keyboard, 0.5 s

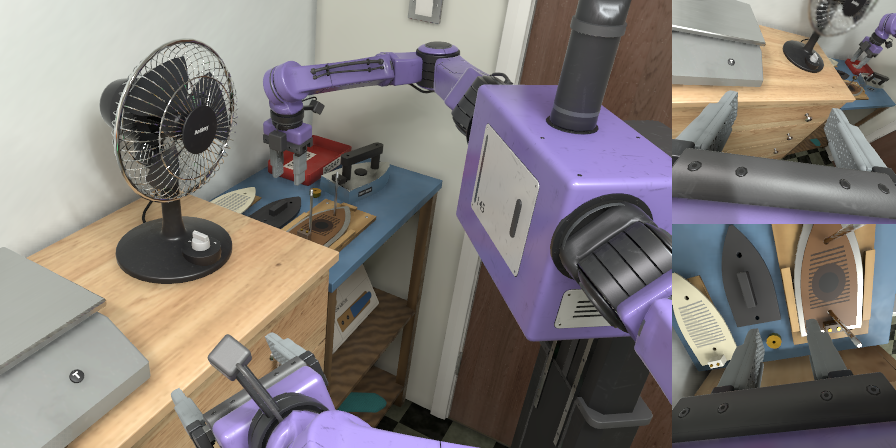R -69 635 1237, 3 100 6, 85 0 -52, 47. L -77 455 450, -46 36 81, 80 -22 56, 94. Base. Camera 775, 3 52 85, 100 -5 0

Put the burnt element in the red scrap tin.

R> d21 f7 s62 i3 l2 z3
